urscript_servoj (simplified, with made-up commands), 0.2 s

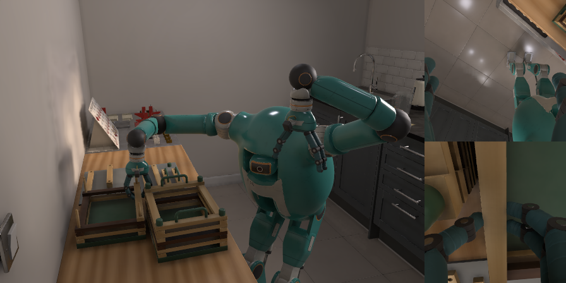R joints 77 80 -45 103 87 -93 75, 508 -337 892, 6 -2 -100, 83 -55 6, 20, tips 0 -20 145, 12 18 146, -12 18 147. L joints 140 92 -77 103 -58 115 -41, 399 313 1169, 0 0 -100, 0 -100 0, 126, tips 0 75 145, 12 -74 147, -12 -74 147. Torso joints 411. Base. Camera 1289 823 1552, -69 -65 -31, -68 73 -2
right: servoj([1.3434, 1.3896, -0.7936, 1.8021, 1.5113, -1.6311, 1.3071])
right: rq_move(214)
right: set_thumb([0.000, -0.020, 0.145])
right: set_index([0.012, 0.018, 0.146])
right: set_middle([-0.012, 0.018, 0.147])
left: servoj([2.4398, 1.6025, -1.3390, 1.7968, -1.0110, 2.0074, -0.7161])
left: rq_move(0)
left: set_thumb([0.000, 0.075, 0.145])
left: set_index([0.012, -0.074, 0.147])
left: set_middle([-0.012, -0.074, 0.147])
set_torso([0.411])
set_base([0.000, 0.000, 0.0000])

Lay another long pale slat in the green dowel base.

right: servoj([1.3435, 1.3902, -0.7930, 1.8024, 1.5122, -1.6311, 1.3072])
right: rq_move(209)
right: set_thumb([0.000, -0.022, 0.145])
right: set_index([0.012, 0.020, 0.146])
right: set_middle([-0.012, 0.020, 0.147])
set_base([0.000, 0.000, -0.0001])
